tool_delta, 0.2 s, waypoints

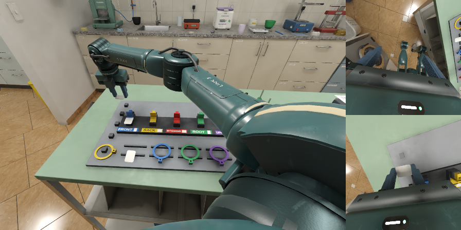R -232 362 573, 3 97 24, 99 0 -12, 40. L -378 179 18, 0 100 0, 73 0 68, 110. Base. Head -43 40. Camera 464, 0 64 77, 100 0 0

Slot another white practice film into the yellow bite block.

R494525460500499499461 L500500500 B500500500 E501500
